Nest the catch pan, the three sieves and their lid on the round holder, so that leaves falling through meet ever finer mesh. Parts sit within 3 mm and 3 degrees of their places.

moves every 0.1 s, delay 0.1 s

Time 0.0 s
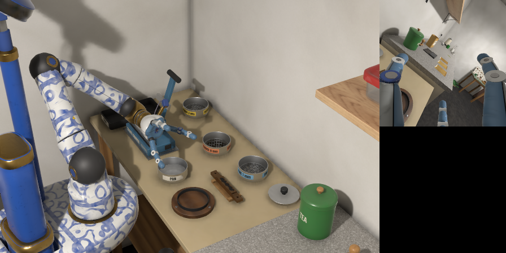C534 R480764625565507425426486434142t500418647i571541647m429541647e379710651

hold
R500501501500499501500
R501508507501497505500
R502519517503493511500
R502529529505488517500e504489490
R500530538505481520500e503485483
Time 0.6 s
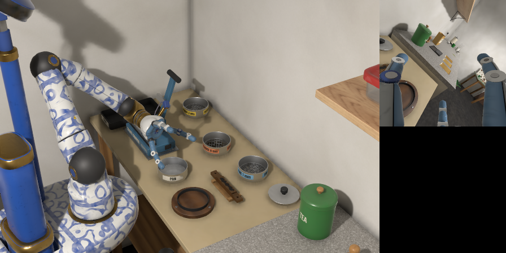C534 R481772632571520432436478427142t500418647i571541647m429541647e380707648

R499521543504474521500e502478472
R499512544502469521500e502474463
R495509547499464520500e506473457
R486511552497459521500e512472453
R475516556496453522500e519472451
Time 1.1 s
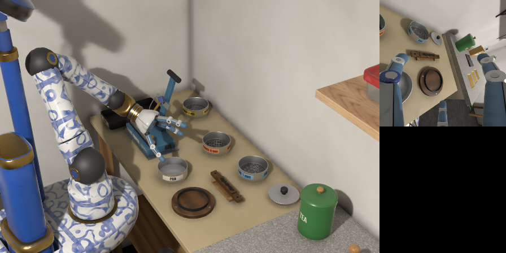C534 R478781659584551479499464407142t500418647i571541647m429541647e383694630

R465517558494448521500e526475453
R466508555491445513500e525481460
R480492548489446502500e516488470
R489483539487449494500e508494477
R489483529485451490500e503497480
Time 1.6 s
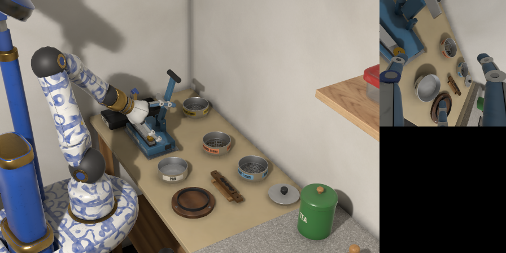C534 R465782688564566539576452456142t500418647i571541647m429541647e393686611

R485488520483451488500e502498481
R483493509481452488500e504497482
R489498500479455487500e516495482
R501504494480460487500e532493487
R511511491481464489500e539494495
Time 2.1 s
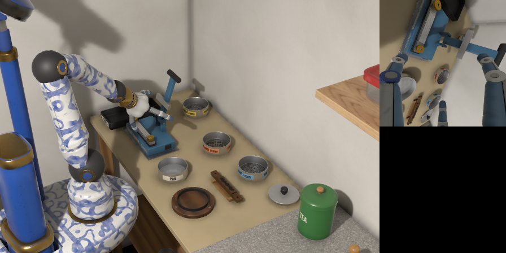C534 R458780692537573558563434542142t500418647i571541647m429541647e400684603

R515517487480466489500e538496500
R517523482479468489500e535499505
R517526477480471490500e530500508
R518527474480472491500
R517526472480475492500
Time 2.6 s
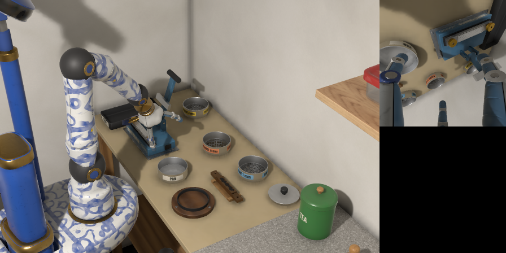C534 R467792682522587545511452587142t500418647i571541647m429541647e417683605

R517524472481478493500
R516521473483481494500e514503511
R513517476486484495500e509503511
R510512481488487496500
R508508485491491497500
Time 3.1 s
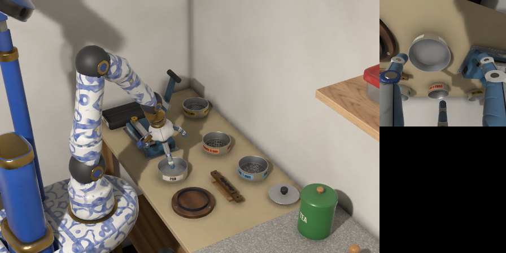C534 R474803668519595525475480595142t500418647i571541647m429541647e425684611

R506505491494495498500
hold
hold
R502509498500501500500t500501500i499500500m501500500
R504519497500502500500t500505500i496498500m504498500
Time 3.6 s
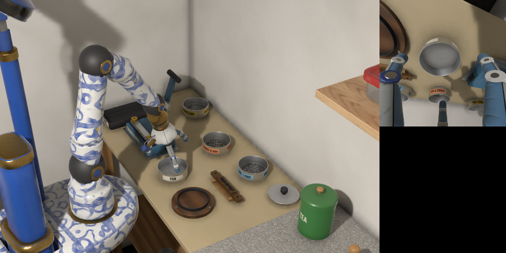C534 R476806665520596520470486594142t500418647i571541647m429541647e427685613

R504528498
R502532498t500505500i496498500m504498500
R501529498t500504500i497498500m504498500
R501522499t500502500i499499500m501499500
R500511500t500507502i489494503m510494503
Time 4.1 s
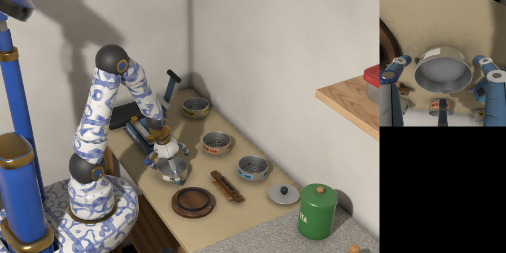C534 R478821664520596520471486595133t500426647i565538647m436537647e438690623

Rt500499500i499499500m501499500
Rt500506501i491494502m510494502
Rt500517501i478487501m523487501
R500500500t500502500i499499500m501499500
Rt500495498i508505497m493504497
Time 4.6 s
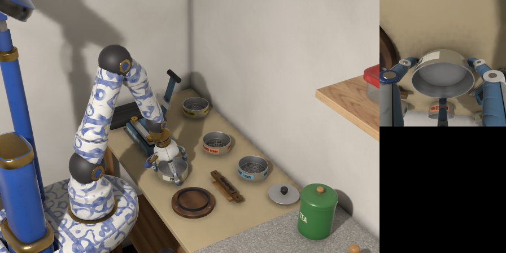C534 R477822664520596520471486595108t500435648i553530649m448530649e438690624

Rt500504500i494497499m505497499
Rt500522500i473485498m527485497
Rt500538497i454474491m546474490
Rt500505499i498499499m503499499
Rt500518499i481489499m519489499
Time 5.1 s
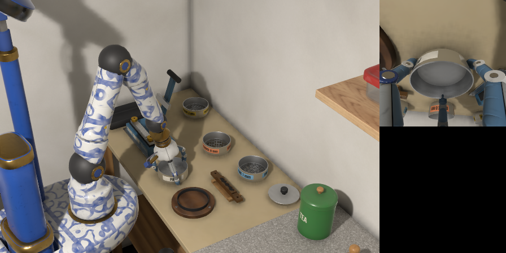C534 R477822664520596520471486595106t500437647i553530648m449530647e438690624

Rt500532496i464479493m535479493
R500498499t500537495i457475490m541474489
R501491498
R502482495500501500500
R507476485500506500500m540474490
R513475474500511500500
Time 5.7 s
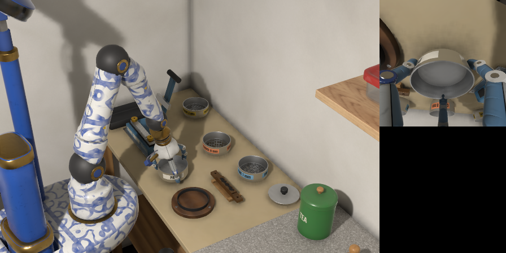C534 R478817662520596520473486595104t500438647i552531647m450530647e434687618

R517481466500514500500
R519487462500517500500
R521491459500518500500
R522493457500518500500
R522493457499516500500
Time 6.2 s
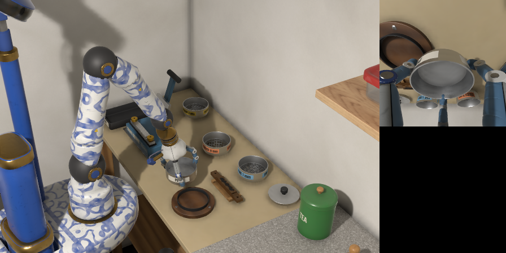C534 R488809642525596514501485599104t500438647i552530647m450530647e429684608

R520494459499513500500
R515496468499509500500
R511497478500506500500
R506498489
R502499497499501499500
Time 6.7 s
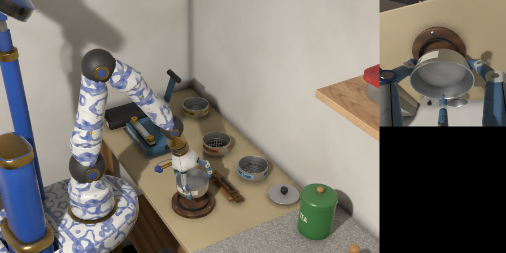C534 R496807625526596509520485597104t500438647i552530647m450530647e429684605

hold
hold
R500507499499500501500
R499515499
R499518499499500501500
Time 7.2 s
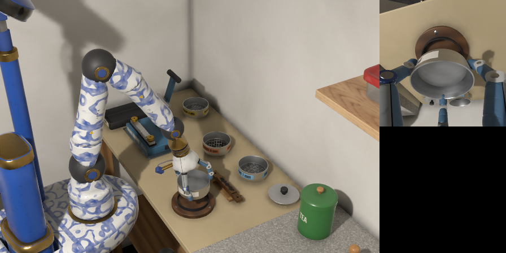C534 R496809625526596508520487597104t500438647i552530647m450530647e432685606

R498517499499500501500
R498514500
R499510500
R500508500
R500508499
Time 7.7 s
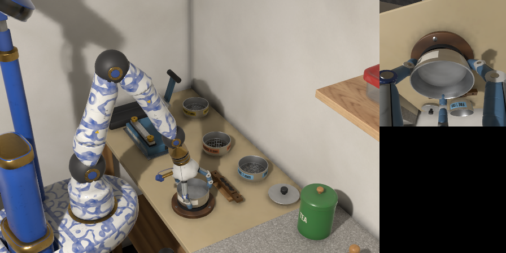C534 R496817625525596507520488597104t500438647i552530647m450530647e439687609

R500505499
R499501500
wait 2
Rt500518500i478486499m521486499
R500500500t500501500i500500501m500500501
Rt500499500i501500500m499500500
R500499500t500499500i501501500m499501500
Rt500499500i501501500m499501500
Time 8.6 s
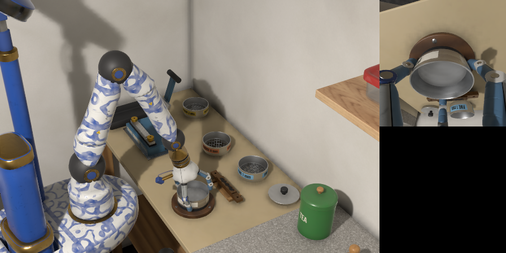C534 R496818625525596507520488597108t500436647i553532648m448531647e440688609

R500497500t500498500i502501500m499501500
R500490500t500492500i508504500m492504500e489497500
R501481500t500489499i511505499m489506499e482494497
R503474502t500493500i508504499m491505499e478493493
R508471505e480494492
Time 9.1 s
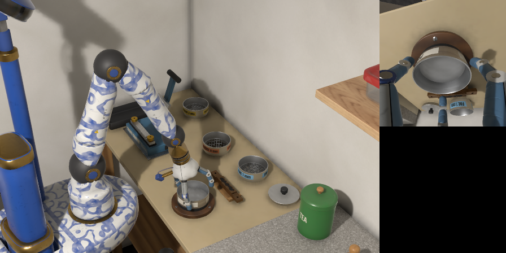C534 R496812625525596507520488597128t500427646i562536647m439536647e433685608

R519475513501499500500e494499499
R530483520501497500500t500501500m499500500
R537493526501496499500
R540498529501496498500
R541502530501496498500
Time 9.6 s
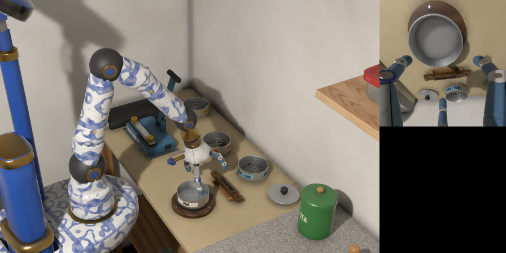C534 R510803635526596509516487598131t500426647i563537647m436537647e439687612

R541505531501496498500
R541506531501497498500
R540506530501497498500
R541507530501497498500
R542507530501497498500
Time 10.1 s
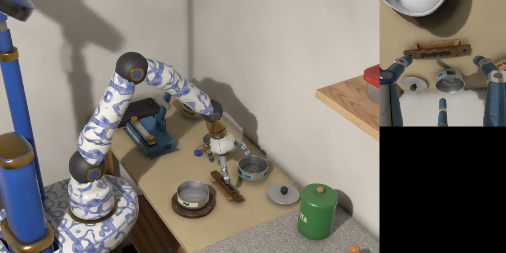C534 R532805651527596511509486599131t500427647i563537647m436537647e456698622

R539507528
R535506526502498499500
R528505521
R519503513501499498500
R510501507
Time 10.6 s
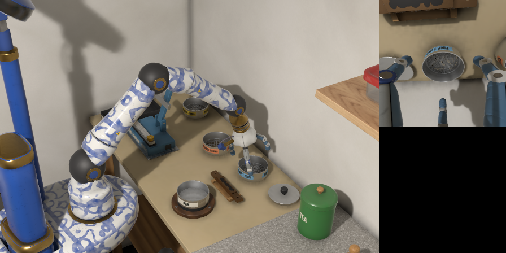C534 R550808664527595513506485599131t500427647i563537647m436537647e468709629

hold
hold
hold
R499507498
R499515497
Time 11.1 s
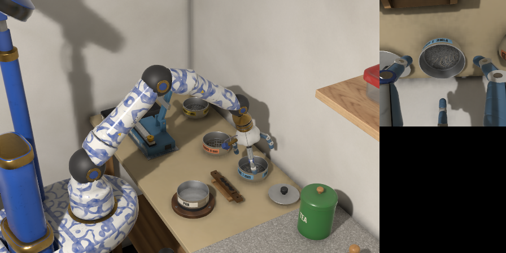C534 R551809665528595514505484599131t500427647i563537647m436537647e468710629

R499523498
R500526499500501500500
R500523500
R499517500
R499509500
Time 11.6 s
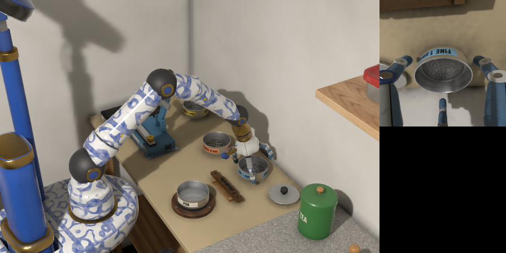C534 R551821665528595513506484599131t500426647i563537647m436537647e472715630

hold
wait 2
Rt500505500i496497500m504498500
hold
Ri496497500m504498500
Rt500502500i496498500m504498500
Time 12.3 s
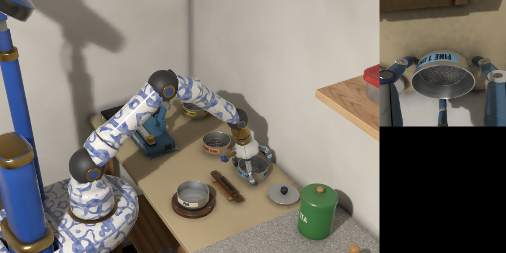C534 R551822665528595513506484599121t500431647i559534647m440535647e472715631

Rt500502500i496498500m504498500
Rt500502500i496498500m504498500
Rt500503500i496498500m504497500
Rt500503500i496497500m504497500
Rt500503500i496497500m504497500
Rt500503500i499500500m499500500
Rt500503500i500501500m499501500
Rt500505501i492496501m509496501
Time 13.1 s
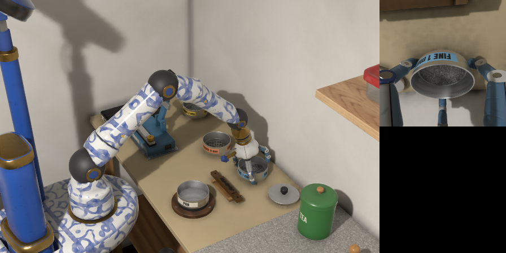C534 R551822665528595513506484599110t500437647i554531647m445532647e472715631

Rt500518500i474485498m526485498
Rt500531497i459476491m541476492
R499495499t500535495i455473488m545474489
R498486497m544476490
R490478492
R479473484500501500500
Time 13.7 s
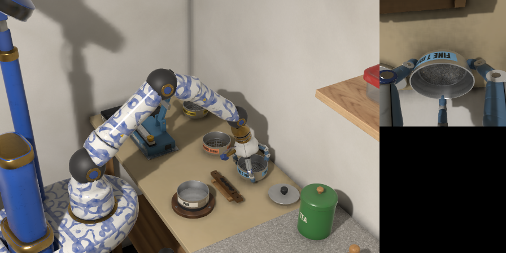C534 R549817663528595513506484599104t500439647i552529646m448530647e469711629

R469474478500503500500
R463477474500504500500
R460481471500504501500
R458483469499504501500
R458485469499504501500
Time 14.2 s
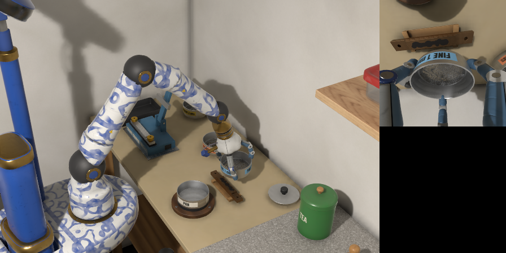C534 R530806649530595512512484598104t500439647i552529646m448530647e452695619

R458487470499503501500
R458489469499503501500
R458491469500503501500
R458492470500503501500
R460493471499503501500
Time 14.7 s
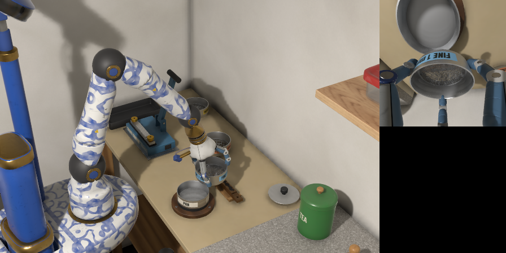C534 R507800633531595511518483597104t500439647i552529646m449530647e432685607

R466495475
R475497482
R485498489m542475490
R494499495500501501500
hold
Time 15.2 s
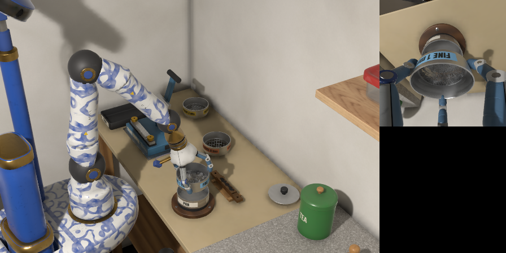C534 R495799624530595510520484597104t500439647i552529646m448530647e421683601

hold
hold
R500507501499500501500
R501514501
R501517501498500501500
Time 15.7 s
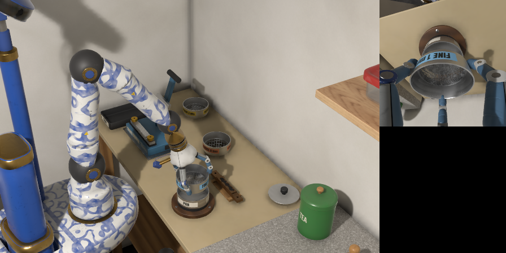C534 R496802625529595509520485597104t500439647i552529646m448530647e424683603

R500515500
R500513500
R500510500i456473489
R500509500500500501500
R500507500
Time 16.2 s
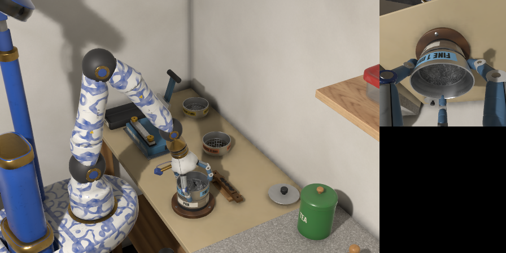C534 R496809625528596507520487597104t500438647i552529646m448530647e431684606

R500504500500500500500
hold
hold
hold
Rt500518500i477486498m522487499
Rt500501500i500500501m500500501
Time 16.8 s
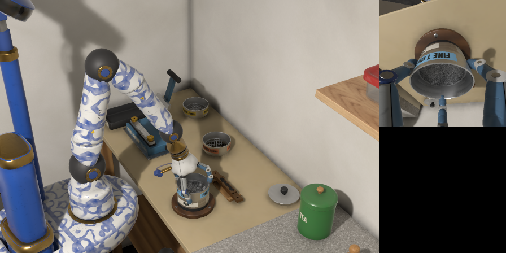C534 R496810625528596508521486597106t500437647i552530647m447530647e431685606

R500500500t500499500i501500500m499500500
R500499500t500499500i501501500m499501500
Rt500499500i501500500m499501500
R500497500t500498500i502501500m499501500
R500491500t500492500i507504500m493504500
R500486500t500492500i509505500m492505500
